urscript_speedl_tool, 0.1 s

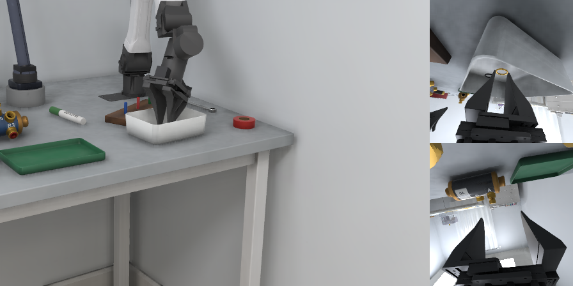R -493 388 1385, 64 44 -63, 70 0 71, 75. L -94 482 1623, -23 85 -48, 90 0 -44, 24. Camera 506, 1 31 95, 100 -5 0

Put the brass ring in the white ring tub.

speedl(in_tool([0.000, 0.000, 0.000, 0.00, 0.00, 0.00]), a=5) # right
rq_move(0) # right
speedl(in_tool([0.008, -0.003, 0.008, 0.00, 0.00, 0.00]), a=5) # left
rq_move(184) # left
